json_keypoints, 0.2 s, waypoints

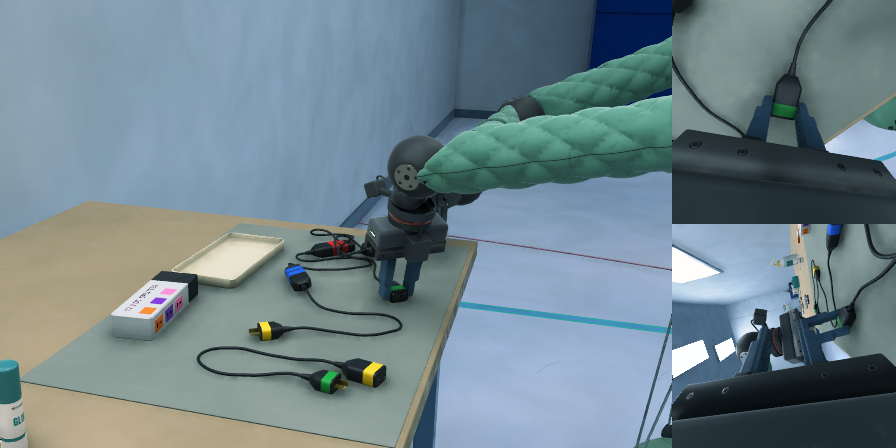R 667 569 120, 28 96 0, 1 0 -100, 34. L 642 680 19, 17 -19 -97, -74 -68 1, 29. Camera 370 1745 458, 31 -90 -29, -94 -34 2
{"right": {"points": [633.8, 453.5, 119.7, 667.2, 568.8, 146.6, 667.5, 568.7, 92.7]}, "left": {"points": [621.5, 703.4, 135.3, 623.4, 663.6, 19.4, 659.6, 696.9, 19.0]}}

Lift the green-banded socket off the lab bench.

{"right": {"points": [634.1, 454.7, 119.3, 667.6, 570.0, 147.7, 667.9, 569.8, 90.7]}, "left": {"points": [622.5, 703.4, 143.9, 628.1, 666.9, 28.0, 657.2, 693.6, 27.8]}}
